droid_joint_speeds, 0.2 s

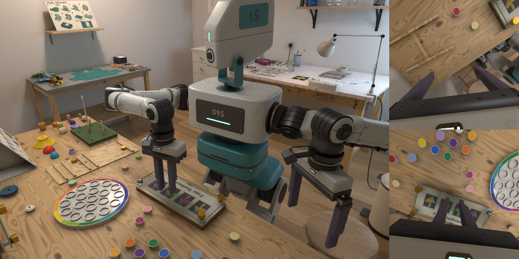R joints 103 15 -86 94 -77 96 71, 421 -15 92, 1 0 -100, 14 -99 0, 32. L joints 138 80 -115 114 -72 107 0, 346 394 125, -1 -1 -100, -58 -82 2, 128. Torso joints 197. Base. Camera 907 479 617, -71 -55 -43, -60 80 -3

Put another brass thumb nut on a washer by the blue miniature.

[-0.06, 0.71, 0.08, 0.47, -0.03, 0.11, -0.88, 0.75, 0.00, 0.00, 0.00, 0.00, 0.00, 0.00, 0.00, 0.00, 0.000, 0.000, 0.000, 0.00]
